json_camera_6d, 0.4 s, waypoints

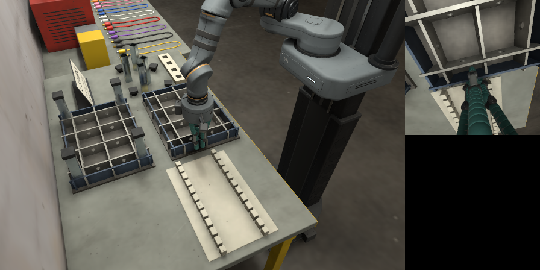R -13 32 1049, 1 71 70, 58 -58 58, 11. Base. Camera 783, 0 -72 -70
{"arm": {"position": [-0.013, 0.032, 1.049], "rotation": [-0.816, -0.399, 0.419, 0.578, -0.576, 0.578], "gripper": 0.011}, "base": [0.000, 0.000, 0.000]}

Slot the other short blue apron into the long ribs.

{"arm": {"position": [-0.012, 0.032, 1.050], "rotation": [-0.815, -0.399, 0.419, 0.579, -0.566, 0.587], "gripper": 0.026}, "base": [0.000, 0.000, 0.000]}
